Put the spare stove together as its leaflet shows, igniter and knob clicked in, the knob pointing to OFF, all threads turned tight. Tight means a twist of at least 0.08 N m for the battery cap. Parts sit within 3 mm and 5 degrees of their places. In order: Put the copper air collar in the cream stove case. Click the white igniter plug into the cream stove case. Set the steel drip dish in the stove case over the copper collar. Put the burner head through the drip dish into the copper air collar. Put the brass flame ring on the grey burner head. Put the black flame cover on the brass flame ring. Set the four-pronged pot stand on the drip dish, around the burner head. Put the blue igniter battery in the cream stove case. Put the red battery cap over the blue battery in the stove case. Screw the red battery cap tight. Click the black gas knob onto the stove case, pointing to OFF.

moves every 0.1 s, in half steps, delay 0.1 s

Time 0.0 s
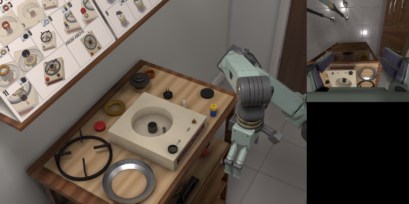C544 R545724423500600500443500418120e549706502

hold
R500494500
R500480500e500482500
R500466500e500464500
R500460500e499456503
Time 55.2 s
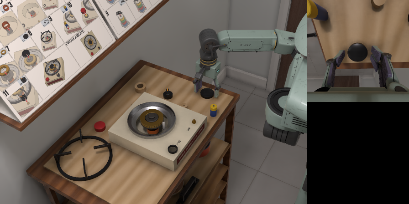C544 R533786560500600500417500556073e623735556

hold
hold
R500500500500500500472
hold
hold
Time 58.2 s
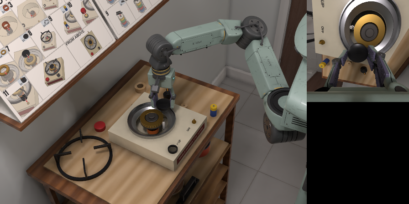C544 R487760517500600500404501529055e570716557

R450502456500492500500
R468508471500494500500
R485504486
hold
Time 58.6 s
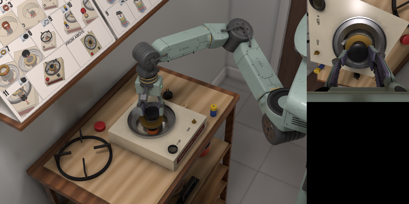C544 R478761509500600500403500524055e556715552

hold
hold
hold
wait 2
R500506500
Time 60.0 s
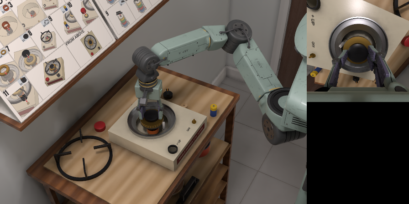C544 R478765509500600500403500524055e556716553

R500502500500500500514
hold
hold
hold
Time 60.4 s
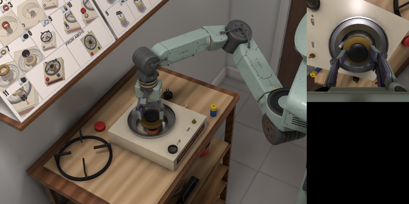C544 R478765509500600500403500524065e556717553

hold
hold
R500492500
R500480500
R493476493500498500490
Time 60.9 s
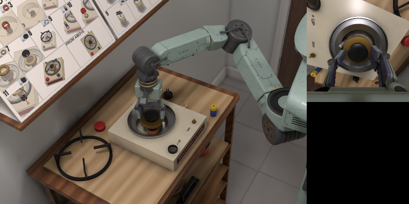C544 R478763509500600500403500524069e556716553

R480478482500496500500
R462488466500492500481
R443496449500488500500
R428508438500484500483
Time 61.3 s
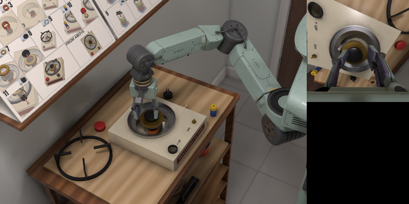C544 R472760504500600500402500520051e551715550

R420518434501482502500
R416526432501480502482
R417530433502480503500
R415532433502478503494
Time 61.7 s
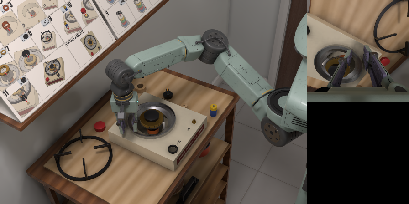C544 R456764490500600501400500507028e534716540

R415530437501480504500
R412526437499480503500
R412520439500480500500
R413514441500480500500
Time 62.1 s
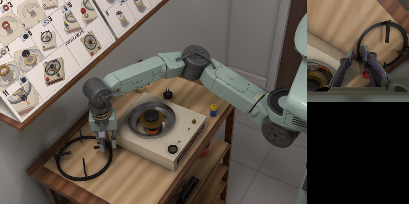C544 R438769477499600501400500492026e517721525

R416508446498480501500
R430504458498484501500
R452502473500490500500
R473504485501494502500
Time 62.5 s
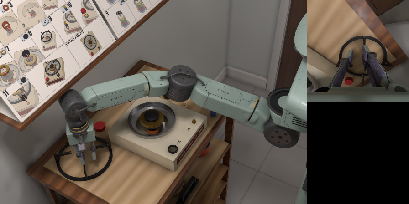C544 R423771467501600500402501480026e505725504

hold
R497500499
hold
hold
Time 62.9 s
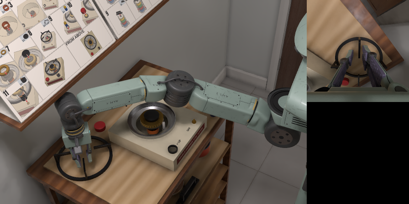C544 R420771465500600500402500478026e503726498

hold
R496502501
R493504500
R494508499
R496512498500502500500
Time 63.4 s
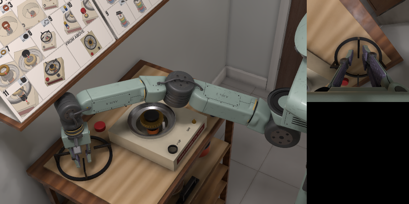C544 R419771465500600500402500478026e502727497

R497518499
R497522499
R500522500
R500518500
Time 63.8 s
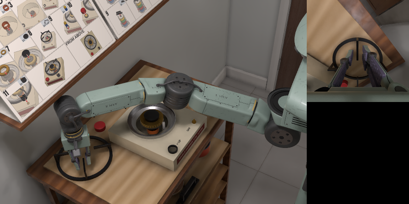C544 R419775465500600500402500479026e502729498

hold
hold
R500500500500500500475
hold
